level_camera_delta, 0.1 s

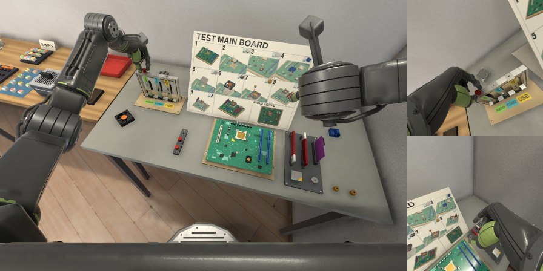R 245 314 326, -9 82 56, 97 -5 23, 19, tips 15 23 125, 15 70 125, 6 44 74, -10 40 66, -21 39 60. L -233 434 603, -1 100 0, -24 0 -97, 0, tips 4 -38 124, 27 -56 126, 7 -45 69, -10 -42 62, -21 -41 56. Base. Head 0 56. Camera 587, 0 83 56, 100 0 0

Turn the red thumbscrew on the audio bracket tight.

R500500500t500500500i499499500m500500499r500500500l500500499 L500500500500500500505t504506500i497494500m500500499l500500500 B500500500
